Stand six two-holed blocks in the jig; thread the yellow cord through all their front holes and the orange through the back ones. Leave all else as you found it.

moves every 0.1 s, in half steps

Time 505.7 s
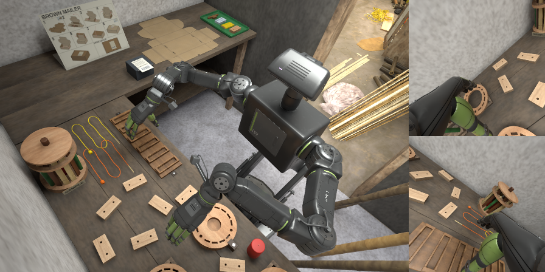C550 R461707426500600500421500439096t515488623i521606624m504606625r487607622l472604602e494693508 L507693326500600499580500560096t515512623i521394624m504394625r487393622l472396602e595668311

R503500500 L503502500
R503496500 L503496500
R503484500e500484497 L503484500e499482502
R503470500e498466499 L503470500e500466500
R503458500e497458498 L503458500e499456502
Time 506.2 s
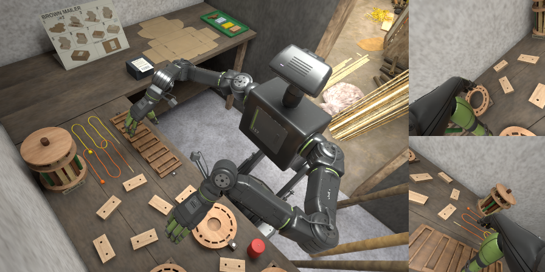C550 R461702426500600500421500439096t515488623i521606624m504606625r487607622l472604602e494689508 L507688326500600499580500560096t515512623i521394624m504394625r487393622l472396602e595664311

R504454501e495462494 L506456499e498458503
R503460500e498466493 L504460501e499462502
R503462500e498462496 L503462500e497460500
R503460500e500458497 L503460500e499456502
R503460500e498458499 L503462500e499456502
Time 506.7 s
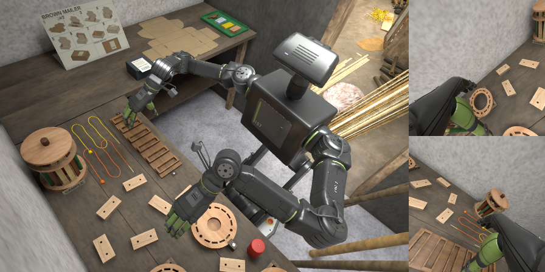C550 R461690426500600500421500439096t515488623i521606624m504606625r487607622l472604602e494678508 L507676326500600499580500560096t515512623i521394624m504394625r487393622l472396602e595653312

R503466500e500462497 L503466500e499462502
R503464500e500462497 L503464500e499460502
R503460500e498460496 L504462501e499458502
R504466501e498462499 L504468501e500462500
R504480501e502468501 L503480500e500470500
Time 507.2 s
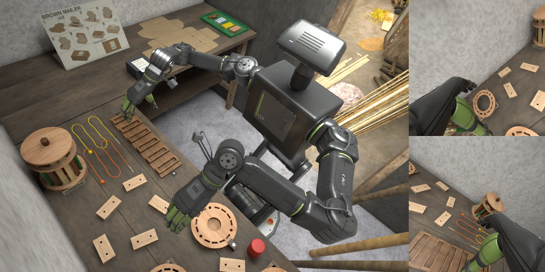C550 R461680426500600500421500439096t515488623i521606624m504606625r487607622l472604602e494668508 L507667326500600499580500560096t515512623i521394624m504394625r487393622l472396602e595642311

hold
R503500500
hold
hold
hold
L504500501
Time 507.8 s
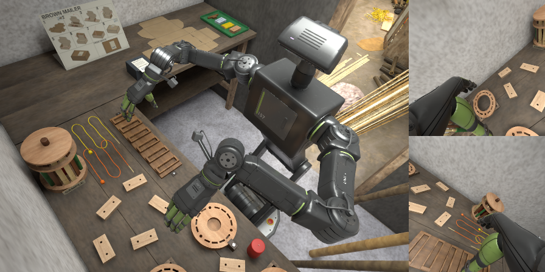C550 R461680426500600500421500439096t515488623i521606624m504606625r487607622l472604602e494666509 L507667326500600499580500560096t515512623i521394624m504394625r487393622l472396602e595641311

L504502505503500502500
L500506513510500503500
L499512522520500507500e505504496
L498516536528500509500e509504494
L500516547537500510500e513508492
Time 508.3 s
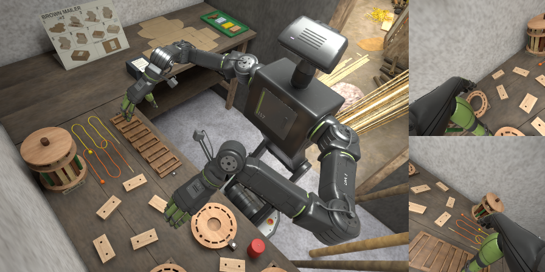C550 R461680426500600500421500439096t515488623i521606624m504606625r487607622l472604602e494665509 L506669332496599513580496560096t515512623i521394624m504394625r487393622l472396602e596642310

L500514557548498513500e514518491
L500510567558494513500e517518490
L504502575569492511500e520518490
L507492580578488509500e523520490
L510476577587484507500e526524489
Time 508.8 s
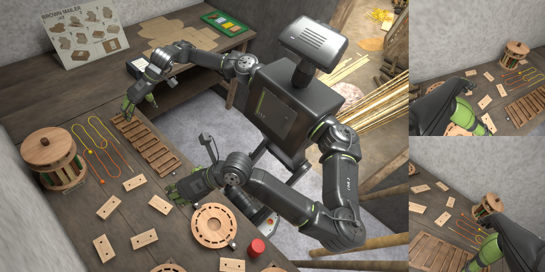C550 R461680426500600500421500439096t515488623i521606624m504606625r487607622l472604602e494665509 L505669353482575564578471555096t515512623i521394624m504394625r487393622l472396602e602647308

L512462571595480503500e531524488
L513446560604476498500e533528490
L513434542612472491500e536528489
L514426518616470485500e540526490
L510424490624468478500e542524491
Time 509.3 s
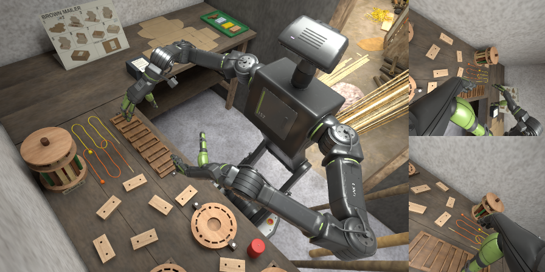C550 R461680426500600500421500439096t515488623i521606624m504606625r487607622l472604602e494665509 L506650368462492592566428521096t515512623i521394624m504394625r487393622l472396602e612654305

L506432462626466472500e546526492
L503446435628464469500e544528495
L501466411629462464500
L502496394630462463500
L507524383629460461500
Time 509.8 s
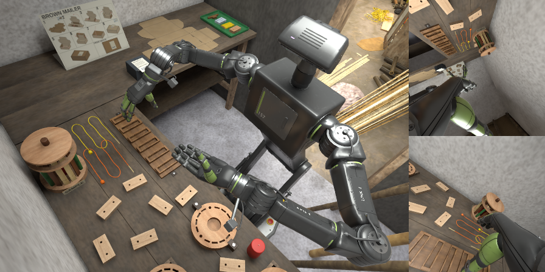C550 R461680426500600500421500439096t515488623i521606624m504606625r487607622l472604602e494665509 L505636345427434516550432446096t515512623i521394624m504394625r487393622l472396602e625661303

L516556382624460461500
L525582389619458461500
L536600402613456462500
L549616417608454463500
L562624434596452465500
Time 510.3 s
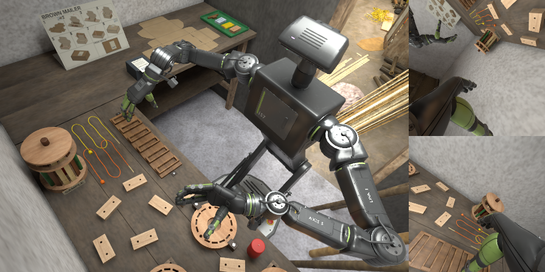C550 R461680426500600500421500439096t515488623i521606624m504606625r487607622l472604602e494665509 L514661314425494434566493425096t515512623i521394624m504394625r487393622l472396602e637664304

L570622453588452466500
L577618467580452467500
L580608483570454467500
L579594494558458469500
L575580503548462473500
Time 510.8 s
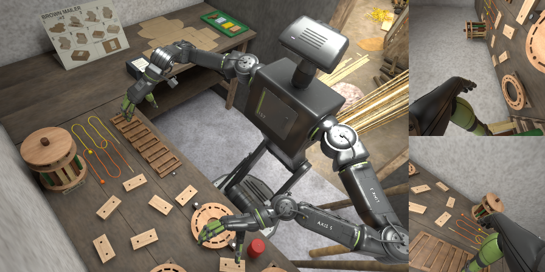C550 R461679426500600500421500439096t515488623i521606624m504606625r487607622l472604602e494665509 L536694306466562430593511464096t515512623i521394624m504394625r487393622l472396602e646665306

L568566509540468477500
L558552509532474481500
L546538509524478485500
L531526508516486489500
L518514506508492493500
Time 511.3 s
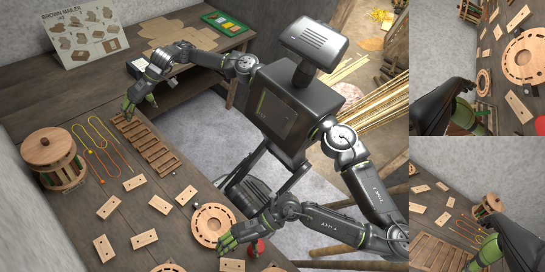C550 R461679426500600500421500439096t515488623i521606624m504606625r487607622l472604602e494665508 L551708309492583445599502489096t515512623i521394624m504394625r487393622l472396602e651665307

L509506502
hold
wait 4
L503502502
hold
hold
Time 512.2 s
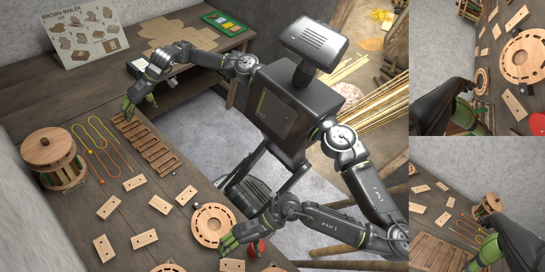C550 R461679426500600500421500439096t515488623i521606624m504606625r487607622l472604602e494665508 L552708309494584446600501490096t515512623i521394624m504394625r487393622l472396602e651665307

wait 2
Li501500500r500511501l500502501
Li502500500m501500500r500542494l502524507
Li502500500m502500500r502563467l506554496
Lr503550448l507561468
Ll505538455
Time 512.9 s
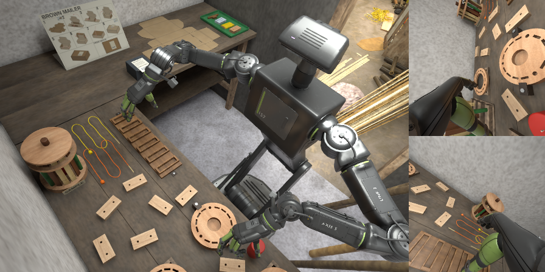C550 R461679426500600500421500439096t515488623i521606624m504606625r487607622l472604602e494665508 L552708309494584446600501490096t515512623i523394624m506394625r490460580l478459586e651665307

Ll501511465
Ll500500486
Lr500499495l501500495
L502510501501500498500l501499497
L502524501r500500498l501499499
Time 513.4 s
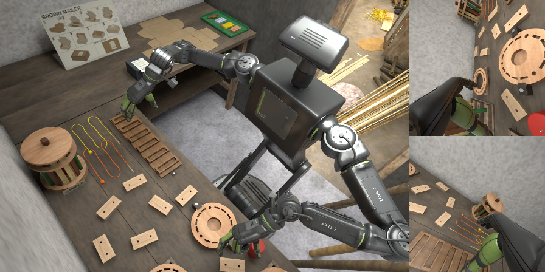C550 R461679426500600500421500439096t515488623i521606624m504606625r487607622l472604602e494665508 L552710309495584446600500490096t515512623i523394624m506394625r490460567l479462560e651665307

L502542501r500500499l500499499
L500558503498500499500
L500568503
L500568503498498499500
L502556501
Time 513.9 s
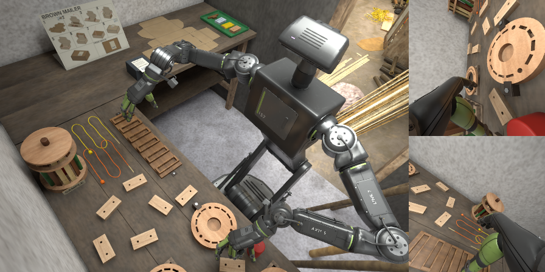C550 R461680426500600500421500439096t515488623i521606624m504606625r487607622l472604602e494665508 L552725309496584445600499491096t515512623i523394624m506394625r490460566l479461560e649671308

L503540502501500498500
L503524502
hold
hold
L502504501
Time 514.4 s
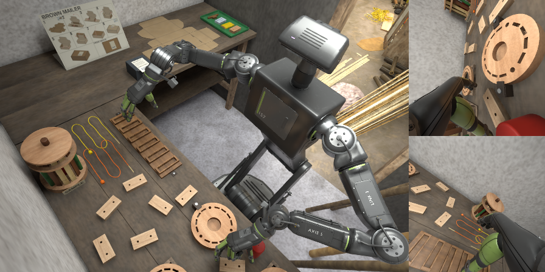C550 R461679426500600500421500439096t515488623i521606624m504606625r487607622l472604602e494665508 L552730310497584446600498491096t515512623i523394624m506394625r490460566l479461560e648673308

L503512500
L503524500
L500532500
L500536500
L502534501
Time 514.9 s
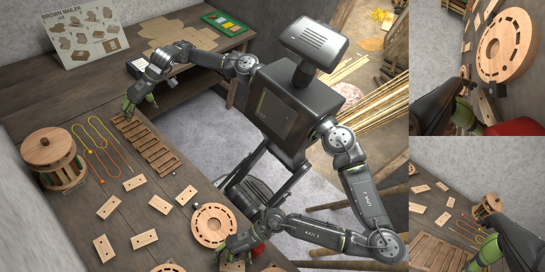C550 R461680426500600500421500439096t515488623i521606624m504606625r487607622l472604602e494665508 L552737309497584446600498491096t515512623i523394624m506394625r490460566l479461560e648676309

L503530500
L503526502
L502522501e493502500
L502514501
hold
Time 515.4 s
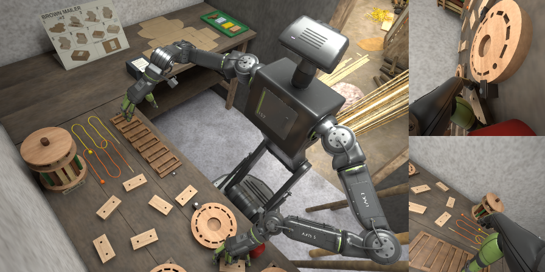C550 R461679426500600500421500439096t515488623i521606624m504606625r487607622l472604602e494665508 L552742310497584446600498491096t515512623i523394624m506394625r490460566l479461560e647678309

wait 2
Lt500495501i500508501m500505500
hold
L502502501t500494501i501507500m500505500
Lt500493500i501505500m500505500
Lt500498500i500503500m500505500
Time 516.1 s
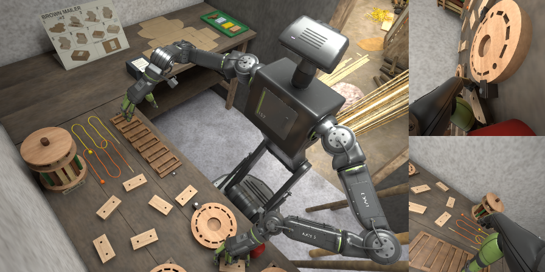C550 R461680426500600500421500439096t515488623i521606624m504606625r487607622l472604602e494665508 L552742310497584446600498491090t515506624i524403625m506400625r490460566l479461560e647678309

Li500501500m500505500
Lm500505500
Lt500497501i500502501m501500500
Lt500487502i500506501m500503500r500500499l500500499
Lt500478502i499510501m500507500r500500497l500500497
Lt500473501i499514501m500512500l501500497
Lr500500497
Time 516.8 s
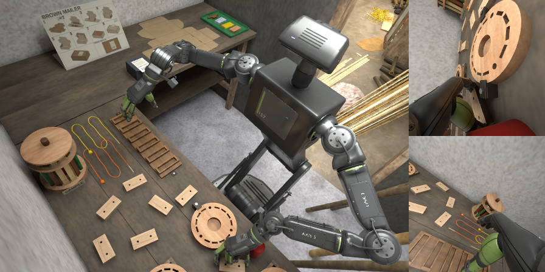C550 R461679426500600500421500439096t515488623i521606624m504606625r487607622l472604602e494665508 L552742310496584446600498491085t515504624i524404625m506404625r490460564l479461558e647678309

L502492501t501476501r500500497l501499497
L502478501r500500497
L501460498r500500497l500500498
L502444501r500500497l500500498
L498436503498500499500
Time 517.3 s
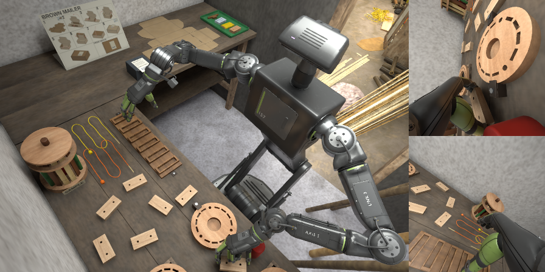C550 R461680426500600500421500439096t515488623i521606624m504606625r487607622l472604602e494665508 L552734310496584446600498491085t515503624i524404625m506404625r491460560l479461554e648675308

L490436507
L484448508505496504500r499499498l500499498
L484464508513490510500
L484478508519484514500
L481482508522480517500r500499499l500499499
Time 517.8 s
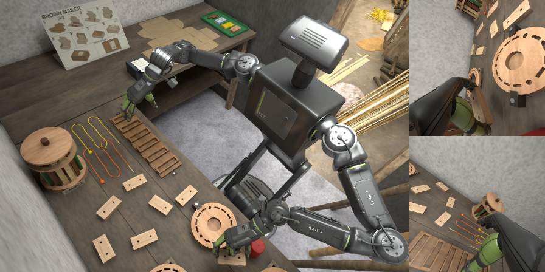C550 R461680426500600500421500439096t515488623i521606624m504606625r487607622l472604602e494665508 L548721312495588452600505498085t515503624i524404625m506404625r490459557l479459552e646672307

L480484510524480518500
L477486510524480518500
L474488511524480518500r500498499
L472490514525480516500
L474492515524480518500e484506498
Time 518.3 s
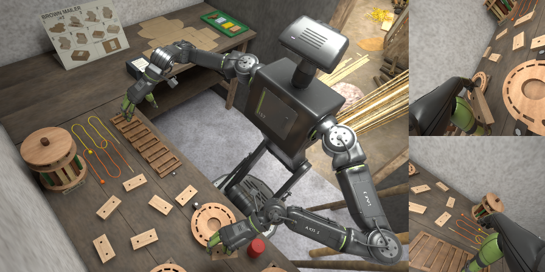C550 R461680426500600500421500439096t515488623i521606624m504606625r487607622l472604602e494665508 L541717315487595471596519520085t515503624i524404625m506404625r490457556l478458551e643675307

L475492514524482518500e482508501
L474492511524482518500e486512502
L475494514524480518500
L475494514524480518500
L475494514522480517500
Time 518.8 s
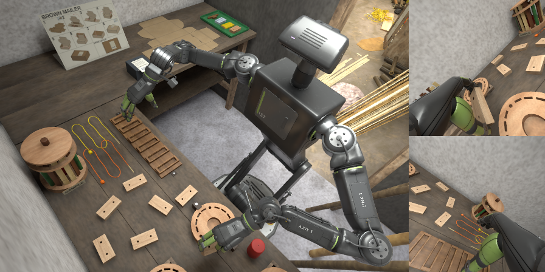C550 R461679426500600500421500439096t515488623i521606624m504606625r487607622l472604602e494665509 L532715319474596490586528543085t515503624i524404625m506404625r490457556l478458551e639679308

L472494514522480517500
L472494514524480518500
L475494514524480518500
L474494515524480518500
L474494515524482518500
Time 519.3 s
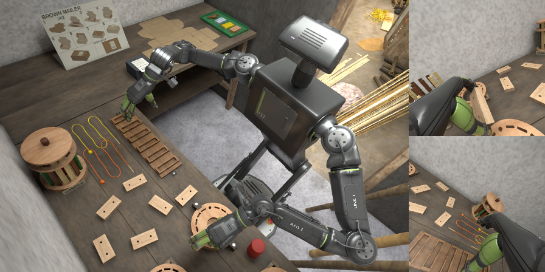C550 R461680426500600500421500439096t515488623i521606624m504606625r487607622l472604602e494665509 L524713323458591504570529565085t515503624i524404625m506404625r490457556l478458551e633686311

L474496515524482518500
L472496514524480518500
L472496514525480516500e472526514
L474496515524480515500e472524514
L474496515522480517500
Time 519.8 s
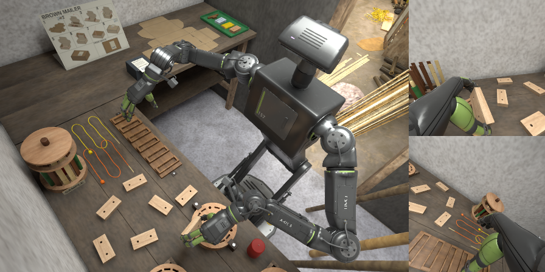C550 R461680426500600500421500439096t515488623i521606624m504606625r487607622l472604602e494665509 L515711328442580514552523582085t515503624i524404625m506404625r490457556l478458551e627694315

L474496515524480518500
L475496516524480518500
L475496516524480518500
L474498515524482518500
L475498514522482517500
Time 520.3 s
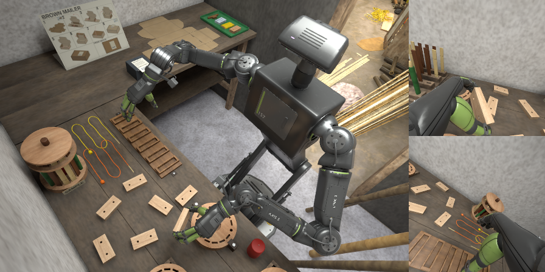C550 R461680426500600500421500439096t515488623i521606624m504606625r487607622l472604602e494665509 L506710332426565519533510594085t515503624i524404625m506404625r490457556l478458551e620704323

L479498514519484514500
L484498511514488511500t502477501m499512500e478514519
L490498507510492507500
L495500504506494505500
hold
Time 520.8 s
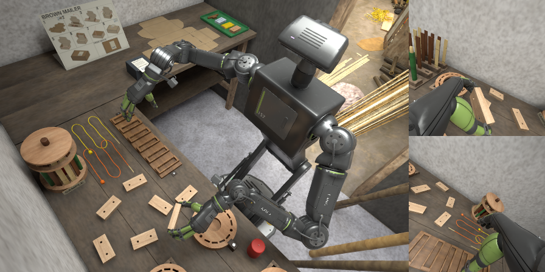C550 R461680426500600500421500439096t515488623i521606624m504606625r487607622l472604602e494665509 L501709334419556518522501598085t516504624i524404625m506404625r490457556l478458551e615709328

hold
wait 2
B500500499
B501496493
B502488482
L500500503 B504480468
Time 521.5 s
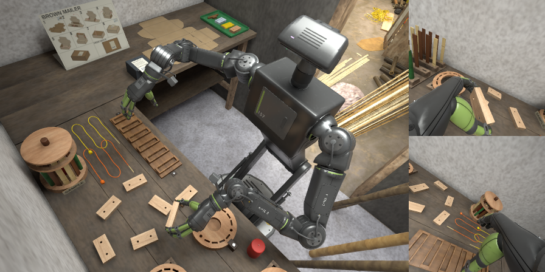C550 R460679430500600501419500441096t515488623i521606624m504606625r487607622l472604602e494665513 L498709337419555520524500597085t516504624i524404625m506404625r490457556l478458551e610709329

Lt500477501i500514501 B505472456
B506465445
B507460437
B507457431
B507455427
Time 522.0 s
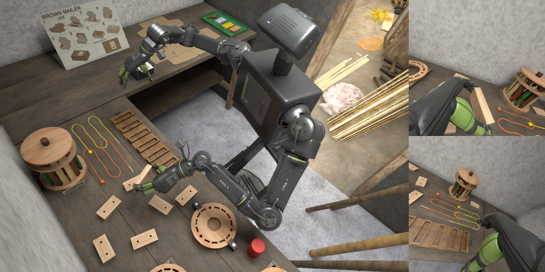C550 R449680475500600500409500460096t515488623i521606624m504606625r487607622l472604602e501665548 L466709377425556537544500590085t515504624i524404625m506404625r490457556l478458551e575709344

B507453425
B507454426
B507457431
B506461437
B506465445
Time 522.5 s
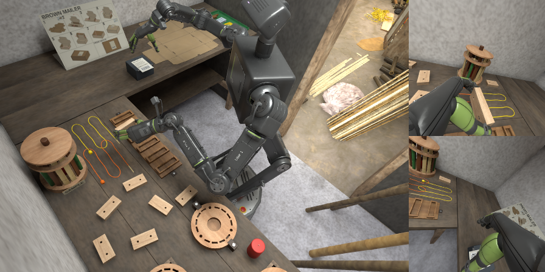C550 R450680534500600500401500486096t515488623i521606624m504606625r487607622l472604602e519665589 L440709434438556555567501575085t515504624i524404625m506404625r490457556l478458551e536709373

B505472455
B504480467
B502488479
hold
hold
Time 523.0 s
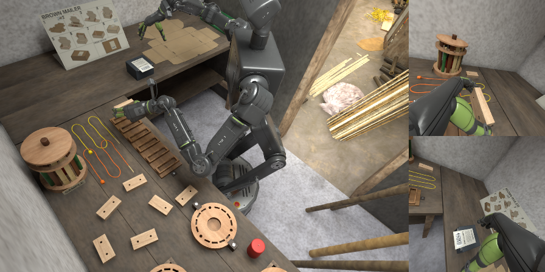C550 R455680557500600500400500497096t515488623i521606624m504606625r487607622l472604602e529665604 L434709459444556562574501567085t515504624i524404625m506404625r490457556l478458551e523709387

hold
hold
hold
hold
hold
